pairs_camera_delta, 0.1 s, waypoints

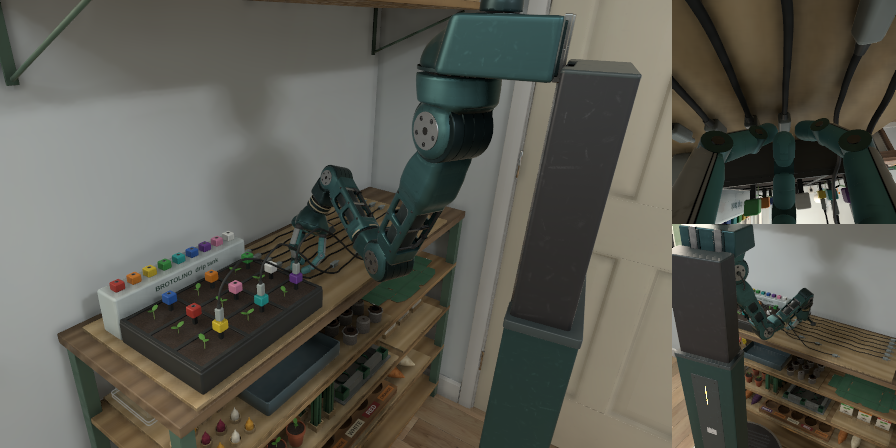R -99 106 1203, -31 94 -14, 42 0 -91, 17, tips 0 -16 152, 19 11 152, 10 -6 131. Base. Camera 1476, 3 -91 -41

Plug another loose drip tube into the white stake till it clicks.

position x=+0 y=+9 z=+4 rotation rx=+0.2 ry=+0.4 rz=+0.0 grip=+1 thumb thumb_x=+0 thumb_y=+0 thumb_z=+0 index index_x=+0 index_y=+0 index_z=+0 middle middle_x=+0 middle_y=+0 middle_z=+0 | base forward=+0 left=+0 turn_left=+0.0
